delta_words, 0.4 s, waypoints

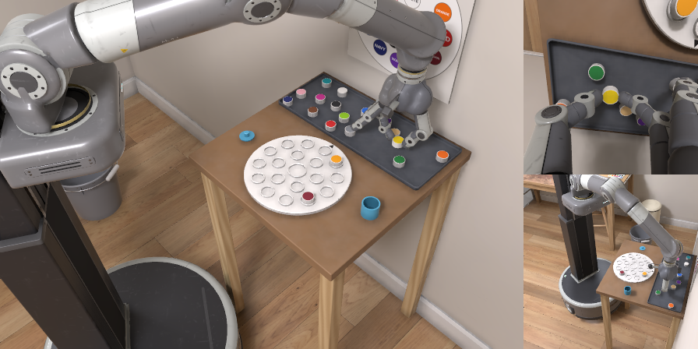R 276 829 900, -1 100 1, -75 -1 67, 22, tips 0 -24 176, 30 104 173, 0 21 178, -30 106 172. Base. Camera 1687, -5 72 69, 100 7 0

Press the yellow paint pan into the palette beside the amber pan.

R left 89 up 7 away 4 ccw 4 close 15t500509497i500503498m500487495r500495502 B500500500
